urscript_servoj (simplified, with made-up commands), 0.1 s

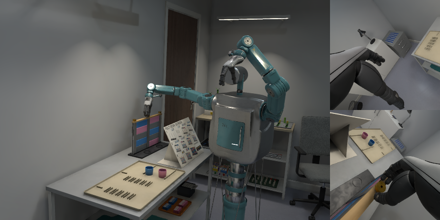R joints 80 110 -73 66 130 -84 -75, 250 -677 284, 1 1 -100, 86 51 1, 36, tips 15 22 124, 22 73 126, 4 72 125. L joints 131 26 -62 70 79 -115 42, 478 184 624, 0 0 -100, -100 0 0, 96, tips 15 12 123, 21 -106 124, 4 -106 125. Torso joints 348. Base. Camera 1749 1011 750, -69 -70 -18, -71 70 4
right: servoj([1.3978, 1.9157, -1.2774, 1.1495, 2.2662, -1.4596, -1.3011])
right: rq_move(160)
right: set_thumb([0.015, 0.022, 0.124])
right: set_index([0.022, 0.073, 0.126])
right: set_middle([0.004, 0.072, 0.125])
left: servoj([2.2923, 0.4475, -1.0908, 1.2258, 1.3838, -2.0081, 0.7333])
left: rq_move(0)
left: set_thumb([0.015, 0.012, 0.123])
left: set_index([0.021, -0.106, 0.124])
left: set_middle([0.004, -0.106, 0.125])
set_torso([0.348])
set_base([0.000, 0.000, 0.0000])

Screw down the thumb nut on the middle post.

right: servoj([1.3783, 1.7447, -1.1734, 0.8929, 2.1896, -1.7655, -1.6240])
right: rq_move(158)
left: servoj([2.2925, 0.4483, -1.0905, 1.2270, 1.3843, -2.0090, 0.7336])
set_base([0.000, 0.000, -0.0001])
